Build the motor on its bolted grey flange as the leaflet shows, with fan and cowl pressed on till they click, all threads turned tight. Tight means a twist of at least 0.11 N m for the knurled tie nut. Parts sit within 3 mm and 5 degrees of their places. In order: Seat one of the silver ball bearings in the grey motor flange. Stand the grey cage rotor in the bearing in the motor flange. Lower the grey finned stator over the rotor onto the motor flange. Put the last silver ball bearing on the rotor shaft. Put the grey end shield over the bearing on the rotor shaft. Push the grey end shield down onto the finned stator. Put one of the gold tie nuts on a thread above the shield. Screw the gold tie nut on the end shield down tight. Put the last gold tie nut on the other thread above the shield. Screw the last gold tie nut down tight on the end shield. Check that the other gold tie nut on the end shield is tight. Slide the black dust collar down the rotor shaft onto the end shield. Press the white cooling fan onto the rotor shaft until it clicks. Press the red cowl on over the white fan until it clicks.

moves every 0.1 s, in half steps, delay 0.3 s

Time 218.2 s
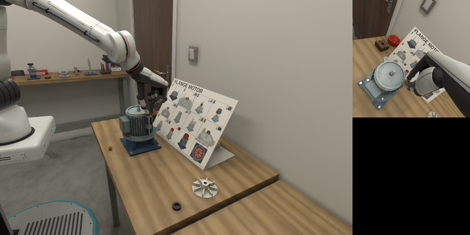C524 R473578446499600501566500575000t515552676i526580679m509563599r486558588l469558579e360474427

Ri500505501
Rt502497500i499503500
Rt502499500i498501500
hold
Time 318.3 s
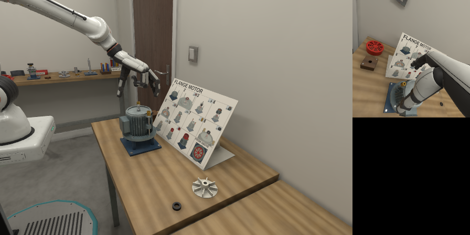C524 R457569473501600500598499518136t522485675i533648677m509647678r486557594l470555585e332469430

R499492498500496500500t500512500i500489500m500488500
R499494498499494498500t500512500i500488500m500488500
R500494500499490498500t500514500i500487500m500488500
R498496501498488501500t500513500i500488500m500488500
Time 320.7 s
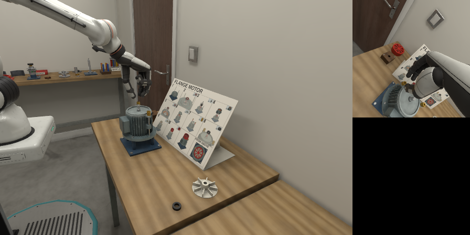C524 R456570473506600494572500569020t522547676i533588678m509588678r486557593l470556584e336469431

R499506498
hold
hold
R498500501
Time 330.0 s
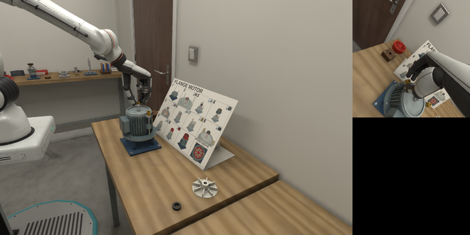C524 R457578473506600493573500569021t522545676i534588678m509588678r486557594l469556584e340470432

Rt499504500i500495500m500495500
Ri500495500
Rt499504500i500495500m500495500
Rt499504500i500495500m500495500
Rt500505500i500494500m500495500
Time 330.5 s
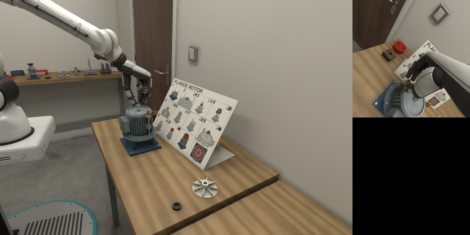C524 R457578473506600493573500569017t522547677i534585678m509585678r486557594l469556584e340470432

Rt500505500i500500499m500495500
Rt500501500m500495500
Rt500503499i499496499m500499500
Rt501513496i498490498m500496497r500500498l501500498
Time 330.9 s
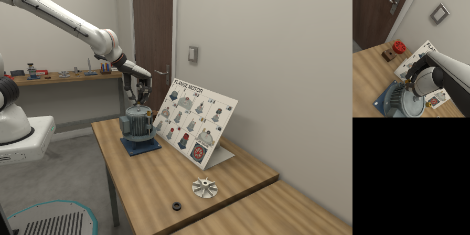C524 R457578473506600494573500569008t522550677i534580679m509579678r486557594l469556584e340470432

Rt502524492i497486496m499492495r500500496l501501496
Rt503529489i497485494m499489494r500500496
Rr500500496l501501496
Ri497485494r500500496l501501497
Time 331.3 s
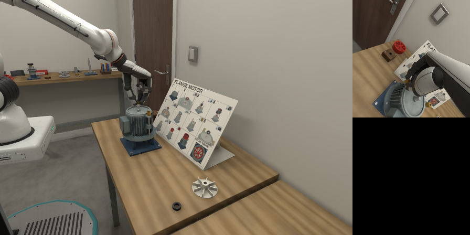C524 R457578473506600494573500569005t522551677i534579678m509576678r486557594l470556584e340470432

Rm500493497r500500496l501501497
Rt502527490i495484494m500496498r500501496l500501497
Ri495484494r500501496l500501497
R498504501500500500500
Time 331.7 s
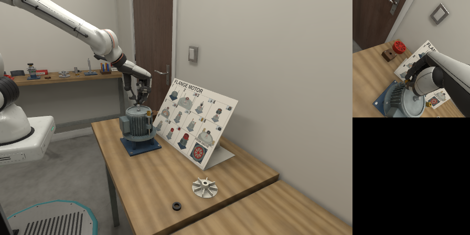C524 R457578473506600494573500569001t522553676i535578678m508572675r486557588l470557579e340470432

Rm500497499r499501496l500501497
hold
R501504502500504500500
R501504502500514500500r500502498l500500499
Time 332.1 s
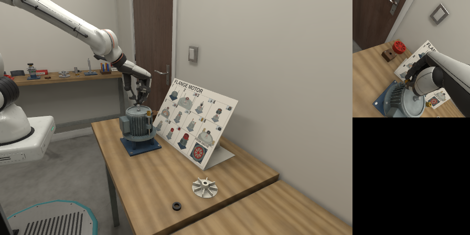C524 R457578473506600494573500569000t522553676i534579678m508571675r486558584l470558575e340470431

R499504503501524502500
R499504503501528502500
R501504502498528501500
R501504502498528501500
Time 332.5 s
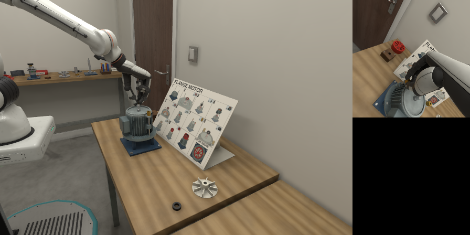C524 R457578473506600494576499565000t521553676i534579678m508571675r486559580l469559573e339470431

R501504502500530500500t505528490m500497499r499501500
R501504502500530500500
R501504502498528501500
R501504502498528501500t508528489m500495498
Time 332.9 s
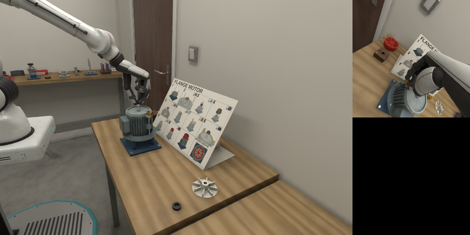C524 R456578473504600493587500549001t519553676i534578678m508572675r486560579l469559572e337469431

R501504502500530500500
R501504502500530500500
R501504502498528501500
R503504501498528501500
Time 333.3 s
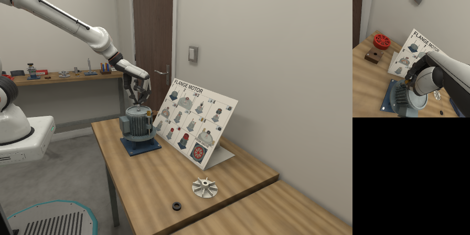C524 R456578473503600492596500529000t518553676i534577678m508574676r485561580l469559572e336469431

R503504501500530500500t507526490i496487495m499491495
R503504501500530500500
R503504501500526500500
R503504501498520501500
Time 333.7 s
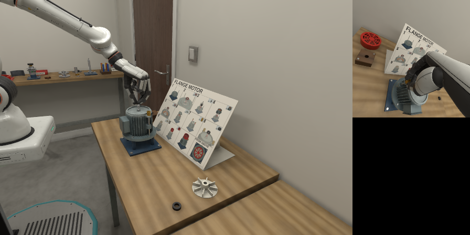C524 R456578473501600492600500508000t517554676i535577678m509574676r485561580l469559572e338469432

R503504501498514501500
R502502499500508500500
R502502499500506500500
hold
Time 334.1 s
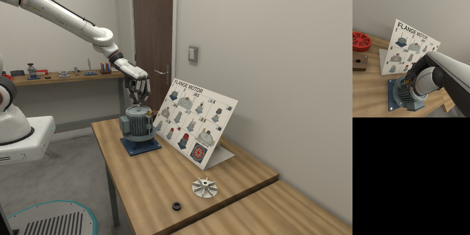C524 R456578473499600492599500489000t515554676i534576678m508574675r485561580l469559572e340470434

hold
R500500500500500500500
hold
hold
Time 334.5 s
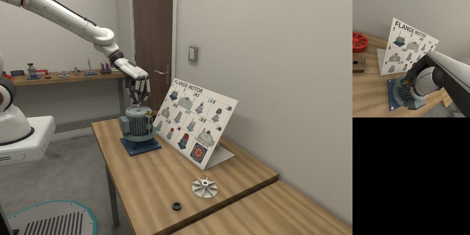C524 R456578473499600492599500486000t515554676i534576678m508574676r485561580l469559572e341470434

hold
R499500498500500500500
hold
hold
hold
R499498498500500500500
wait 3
Rr501501499l499500500
Rt508522492i497490496m500494497r501500501l500500501
Rt507508497i499499498m501503500r501498506l500500504
Rt506495500i501509500m501511502r500497511l500498507
Rt506490501i501511500m501513502r500497511l501498506
Rt505490502i500510501m501513503r499499507l501499504
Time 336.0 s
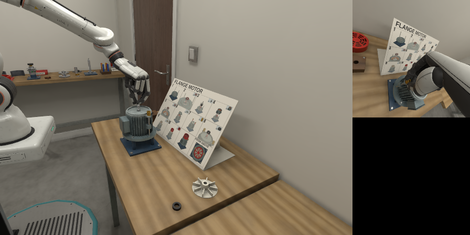C524 R456578473499600492599500486000t515555676i534576678m508574676r486561579l468559572e340470434

R500500500t502493501i498505500m501506501l501500502
Rt500498500i498501500m500501500r500500502l501500502
Rt499500500i499499500l500500502
Rt499501500l500500502
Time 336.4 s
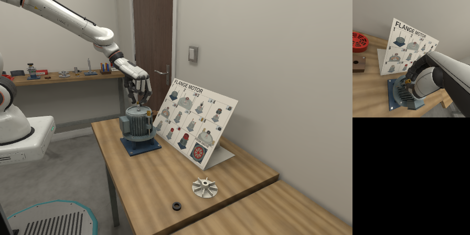C524 R456578473499600492599500486019t522546676i535587678m509587678r486557592l469557580e340470434

hold
R499498498500492500500l501499501
R502498499500480500500l501499501
R501498497500470500500
R499496498500466500500l501499501
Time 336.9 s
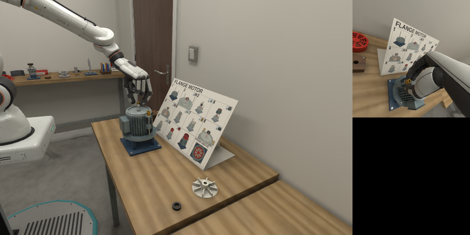C524 R456578473499600492599500486022t521545677i533588678m509589678r486557594l469557583e340470434

R497496497500466500500
R497500497502466499500l500499501
R499500496502466499500
R499498496502468499500
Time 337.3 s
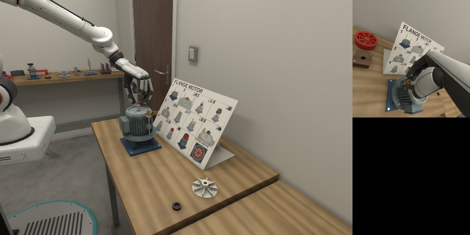C524 R457578473500600491600500506022t521545677i533588678m509589678r486557594l470556584e338469432

R499498498500468500500
R499498498500468500500
R499500496502466499500
R499502496502466499500
